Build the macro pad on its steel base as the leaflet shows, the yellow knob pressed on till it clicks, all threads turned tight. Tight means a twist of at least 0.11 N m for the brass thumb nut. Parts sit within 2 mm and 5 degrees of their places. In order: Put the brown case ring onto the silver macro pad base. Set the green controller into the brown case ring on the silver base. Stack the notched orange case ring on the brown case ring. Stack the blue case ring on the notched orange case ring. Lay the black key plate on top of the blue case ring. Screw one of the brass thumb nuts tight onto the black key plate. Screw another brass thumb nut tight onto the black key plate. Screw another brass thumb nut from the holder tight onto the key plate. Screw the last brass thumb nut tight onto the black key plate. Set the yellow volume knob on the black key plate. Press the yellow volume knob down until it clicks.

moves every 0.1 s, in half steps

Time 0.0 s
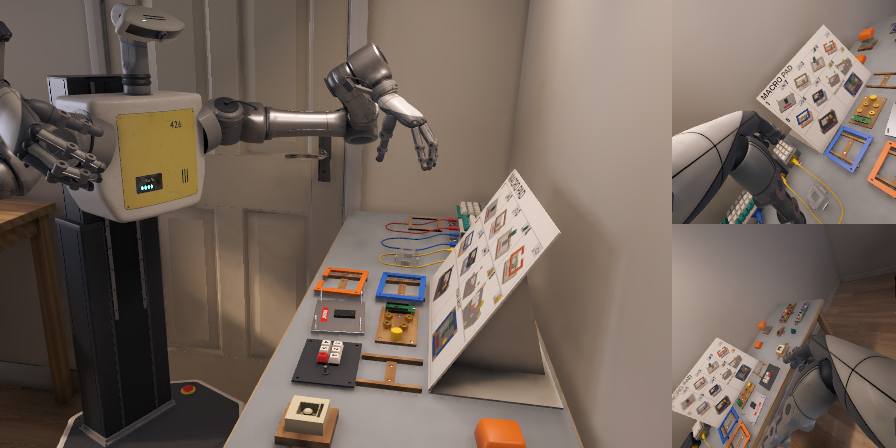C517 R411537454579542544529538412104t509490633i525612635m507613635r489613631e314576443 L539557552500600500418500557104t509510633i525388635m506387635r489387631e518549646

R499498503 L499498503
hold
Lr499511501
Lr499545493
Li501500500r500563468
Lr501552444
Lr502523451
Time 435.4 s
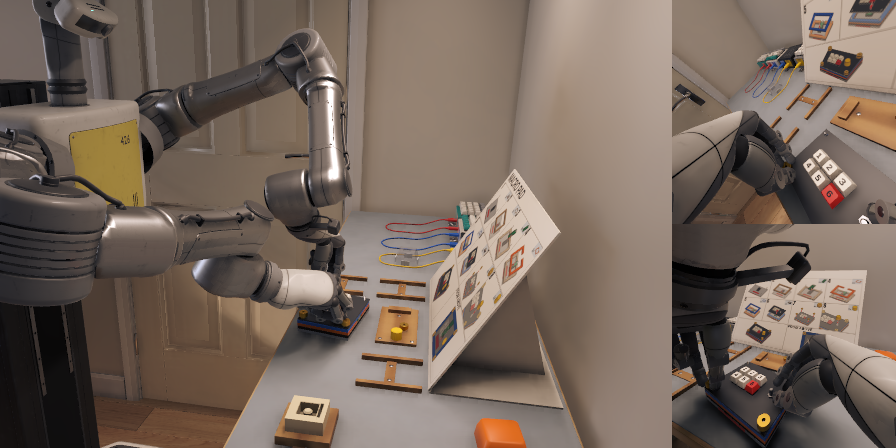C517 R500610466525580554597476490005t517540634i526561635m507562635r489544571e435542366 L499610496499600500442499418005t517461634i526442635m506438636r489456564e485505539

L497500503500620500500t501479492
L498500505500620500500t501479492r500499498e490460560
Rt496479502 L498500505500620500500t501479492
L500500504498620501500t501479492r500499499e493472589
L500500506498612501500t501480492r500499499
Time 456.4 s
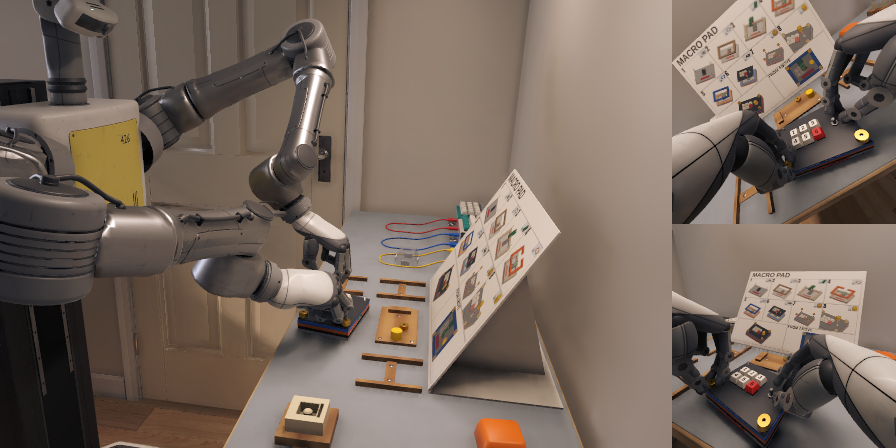C517 R500610466526580554597476490006t517540634i526561635m507562635r489544571e435543366 L498610496500600501401500515004t517461634i527440635m507441635r489454560e485500562

L500502500500538500500t502470487
L500500500498536501500t502473488i496514494m499510494
L500500500498524501500t502470487i495515493m499512494
Rm500507504 Lt502471487
Lt502471487i495516493m499512494
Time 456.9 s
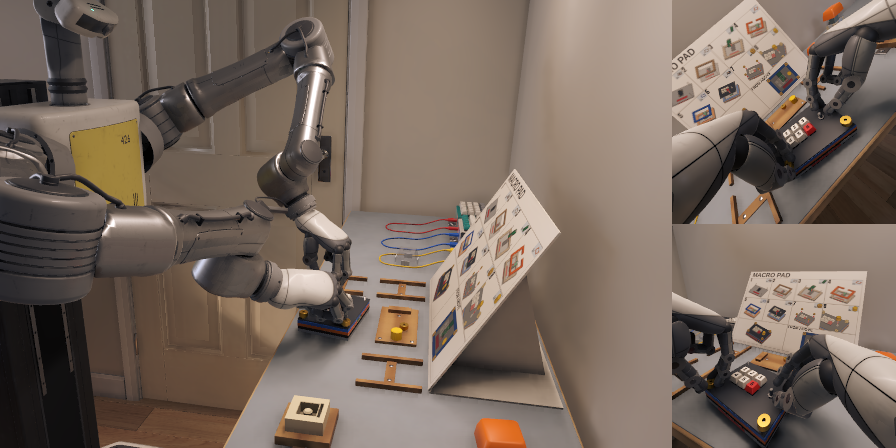C517 R500610466525580554597476490006t517540634i526561635m507562635r489544571e434543366 L498610497500600500409500541004t517460634i526439636m507440635r489454560e484499568

Lt502471487
Lt501476490i497514494m499510495
Lt500491497i499505498m500504498
Lt500501500i500499500m501500500
Lm501499500
Lt500501500i499499500
Li499499500m500500499
Lt500502500i499498500m500498500
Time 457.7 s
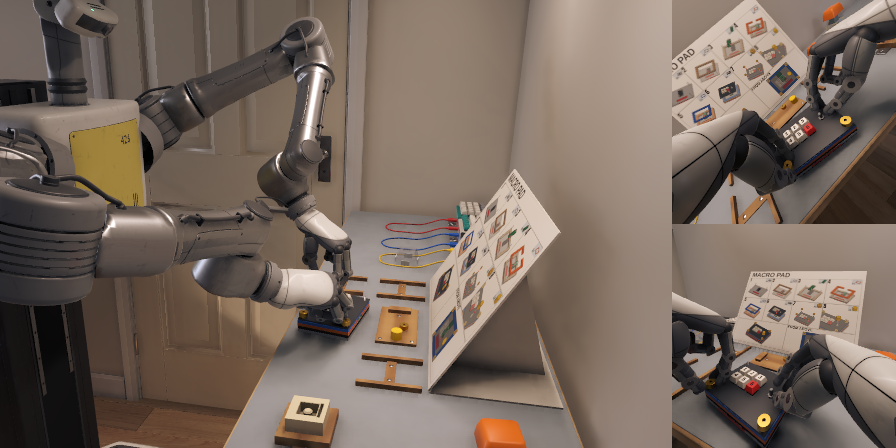C517 R500610466525580554597476490006t517540634i526561635m507562635r489544571e435543366 L498610496500600500409500541010t516463634i526436636m507438635r489454560e484498568

Lt499505499i500494499m500493499r500501503
Lt499506499i499494499m500492499r500501506
Rt497482503 Lt499503500i500497500m500494500r500501506
Lm500499501r500501506
L502500499500486500500r500501505
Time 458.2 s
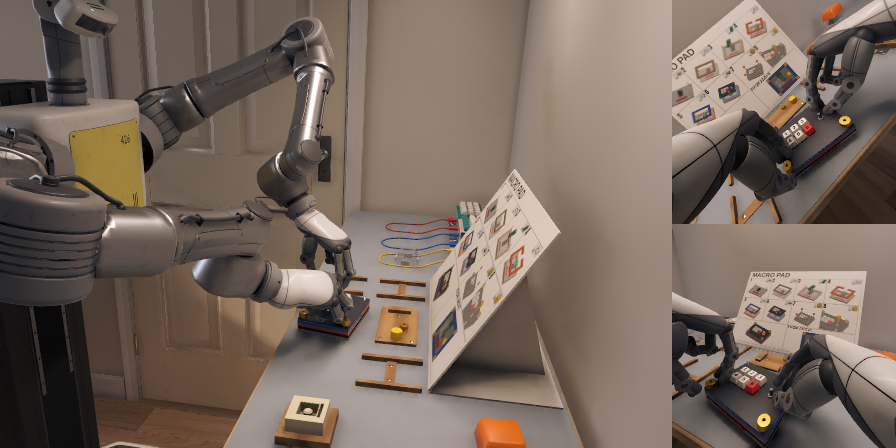C517 R500610466526580554597476490006t517540634i526561635m507562635r489544571e435543366 L498610496500600500409500541022t515468634i526431635m507430635r489455567e484498568

L502498499500468500500r500501504
L502500499500452500500e504504457
L502500499501442502500
L502500499503438501500
L502500499502438499500
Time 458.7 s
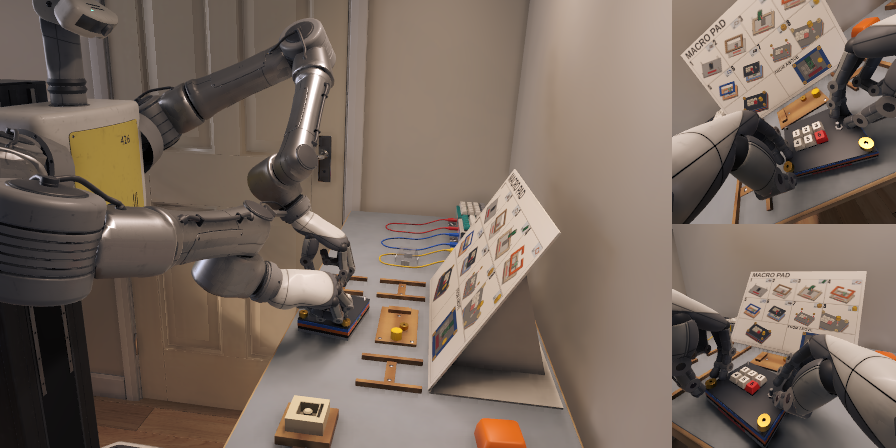C517 R500610466526580554597476490006t517540634i526561635m507562635r489544571e435543366 L498610496499600500400499501021t516468634i526431635m507431635r489456571e485500558

L502502499502440499500
L502502499500440500500t500499500i500502500m500502500
L503504501500450500500t500497499
L501504502500464500500t501491498i499505499m499504499r500500499
L501504502500480500500t500501500i500501500m500501500r500500501
